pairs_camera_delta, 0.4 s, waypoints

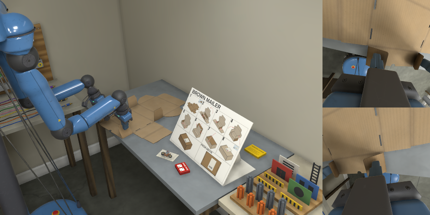R -192 104 1793, 6 69 73, 68 51 -54, 0. L -323 41 1920, 36 82 45, 65 12 -75, 0. Base. Camera 1803, -6 -87 -49

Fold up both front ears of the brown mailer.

R: position x=-9 y=+20 z=+24 rotation rx=+0.9 ry=-0.4 rz=+0.6 | L: position x=+12 y=+30 z=+4 rotation rx=-1.1 ry=+0.6 rz=-0.8 grip=+1 | base forward=+0 left=+0 turn_left=+0.0
